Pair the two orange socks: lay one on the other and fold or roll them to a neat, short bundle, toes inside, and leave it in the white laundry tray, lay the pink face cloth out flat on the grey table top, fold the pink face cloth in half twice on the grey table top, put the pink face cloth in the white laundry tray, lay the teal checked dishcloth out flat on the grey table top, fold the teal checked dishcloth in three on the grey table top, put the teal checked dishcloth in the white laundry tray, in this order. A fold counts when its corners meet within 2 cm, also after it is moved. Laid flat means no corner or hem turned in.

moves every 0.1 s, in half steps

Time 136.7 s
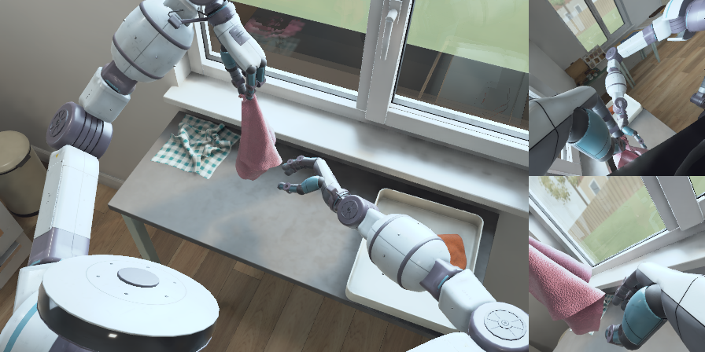C553 R502791466410538523525500597040t521528654i530588655m506588655e599743332 L479710470500600500423500563000t523453654i524431656m509444579e383721449

hold
hold
hold
hold
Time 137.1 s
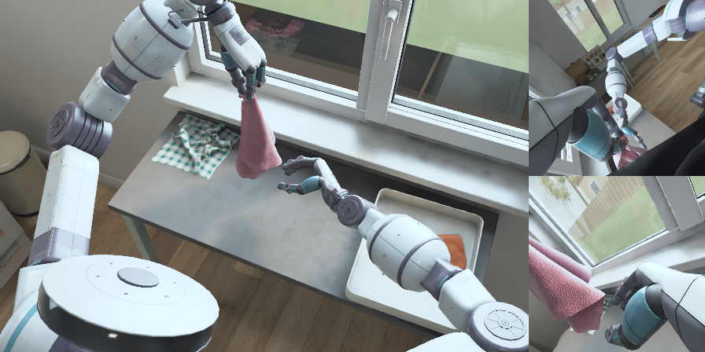C553 R502791466410538523525500597040t521528654i530588655m506588655e599743332 L479710470500600500423500563000t523453654i524431656m509444579e383721449

hold
hold
hold
hold
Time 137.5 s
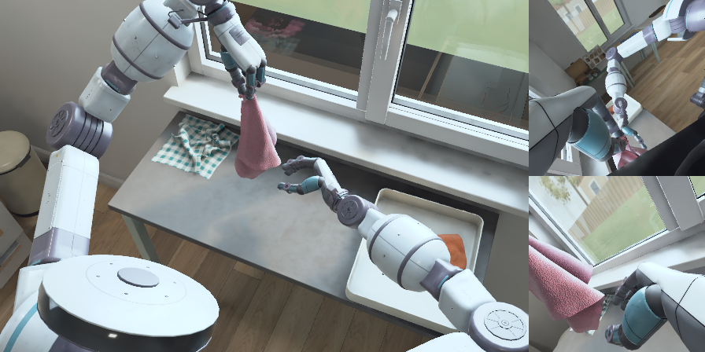C553 R502791466410538523525500597040t521528654i530588655m506588655e599743332 L479710470500600500423500563000t523453654i524431656m509444579e383721449

hold
hold
R487504510500492500500t500501500
R471506524500484500500t500499500i500501500m500501500
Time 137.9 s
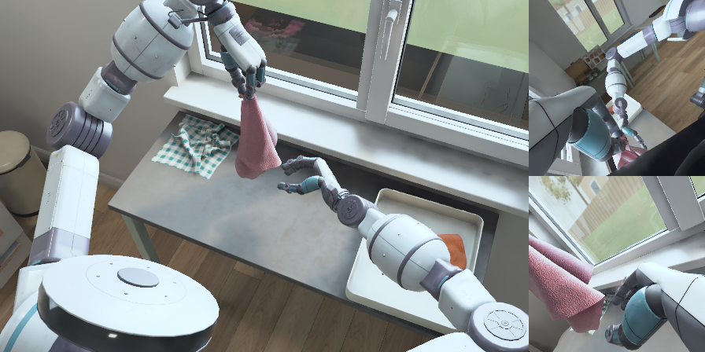C553 R501791466410538522524500597040t521528654i530588655m506588655e598744332 L479710470500600500423500563000t523453654i524431656m509444579e383721449

R458512532500478500500
R454512534500478500500
R452512524500484500500
R456508514500490500500
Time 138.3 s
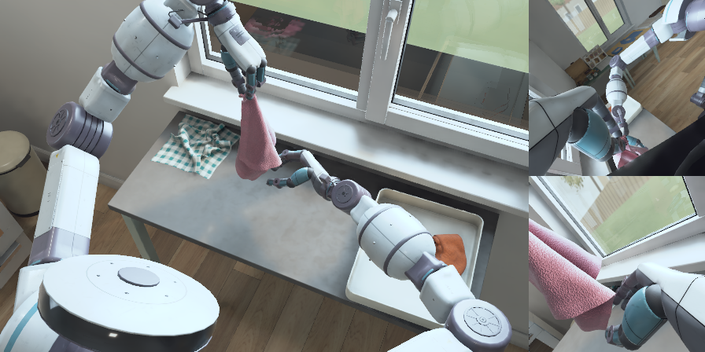C553 R492793472408538508509500600041t521527653i530589655m506589655e592758341 L479710471500600500423500563000t523453654i524431656m509444579e383721449

R459508506
R460508503500498500500
R461508500
R464508499
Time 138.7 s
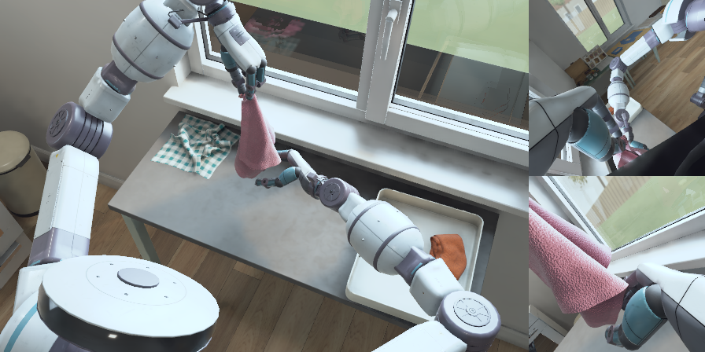C553 R483795473408538506507500600041t521527653i530589655m506589655e589758345 L479710470500600500423500563000t523453654i524431656m509444579e383721449

R478504499
hold
hold
hold
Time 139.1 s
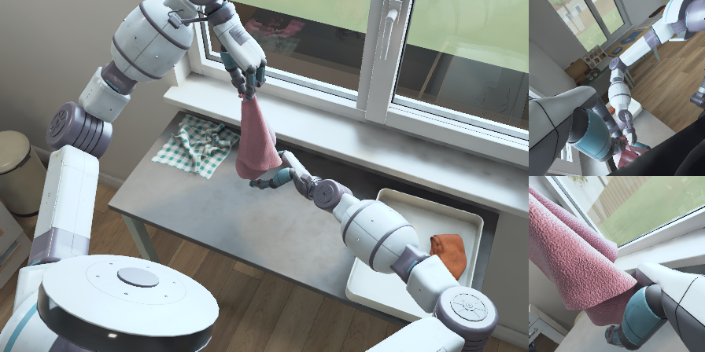C553 R480795472408538506507500600041t521527653i530589655m506589655e589757347 L479710470500600500423500563000t523453654i524431656m509444579e383721449

hold
hold
hold
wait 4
Rt500502500i500499500m500499500
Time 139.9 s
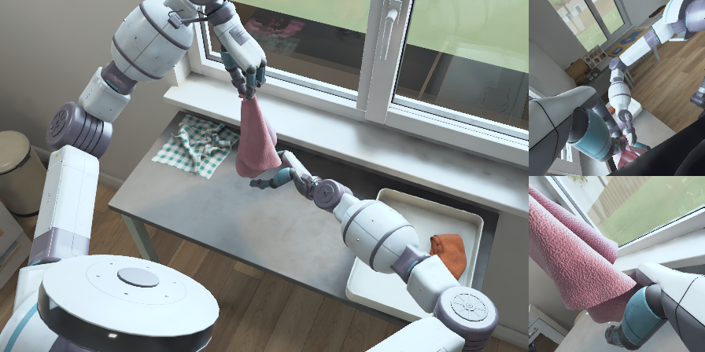C553 R480795472408538506507500600041t521527653i530589655m506589655e589757347 L479710471500600500423500563000t523453654i524431656m509444579e383721449

R498500501t500505500i500495500m500496500
Rt500506500i500494500m500495500
R496500502t500506500i500494500m500495500
Rt500505500i500494500m500495500
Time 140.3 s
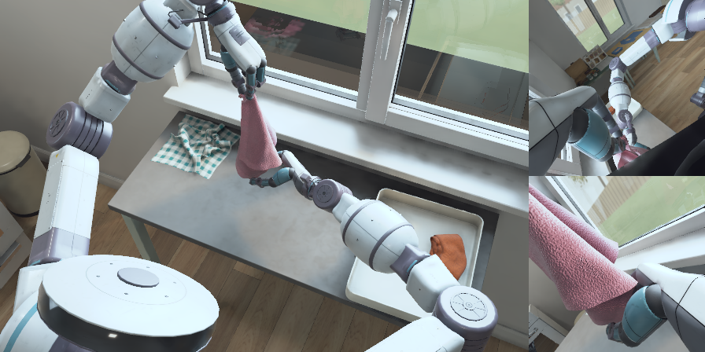C553 R480795473408538506507500600029t521534653i530582655m506583655e588757347 L479710470500600500423500563000t523453654i524431656m509444579e383721449

R496500500t500505500i500494500m500495500
Rt500505500i500494500m500495500
R497500499t500505500i500494500m500495500
R498502501t500505500i500494500m500495500
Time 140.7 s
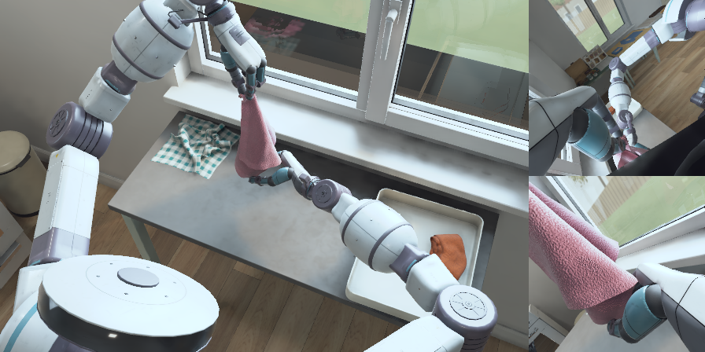C553 R479795473408538506507500600016t521539654i530575655m506577655e588757347 L479710470500600500423500563000t523453654i524431656m509444579e383721449

R496502500t500505500i500494500m500495500
Rt500505500i500494500m500495500
Rt500505500i500494500m500495500
R498500501t500505500i500493500m500495500
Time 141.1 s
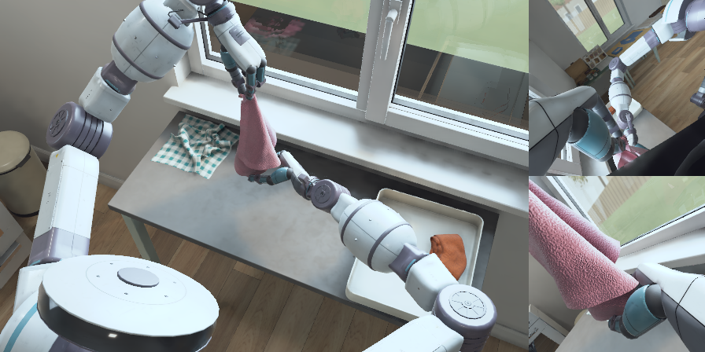C553 R479796473408538506507500600004t521545654i530568655m506571655e588757348 L479710471500600500423500563000t523453654i524431656m509444579e383721449

R496500502t500505500i500493500m500494500
R496500500t500506500i500493499m500494500
Rt500508499m500494499
Rt500503498m500494499
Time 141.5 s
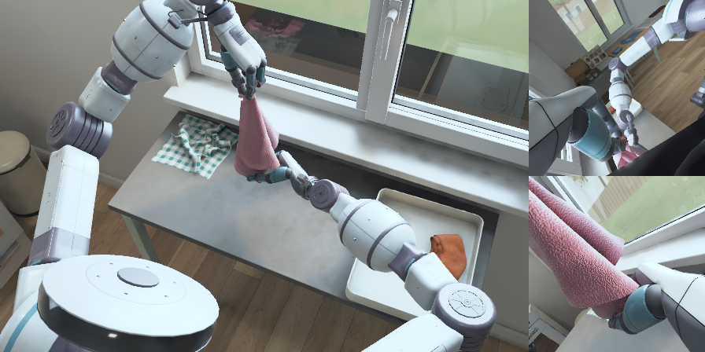C553 R478795473408538506507500600000t521547655i531566656m506565655e588757348 L479710471500600500423500563000t523453654i524431656m509444579e383721449

Rt501509497i499492497m500498498
Rt501515495i499488496m500497498
Rt502522493i499485494m500496497
Rt502522493i499484494
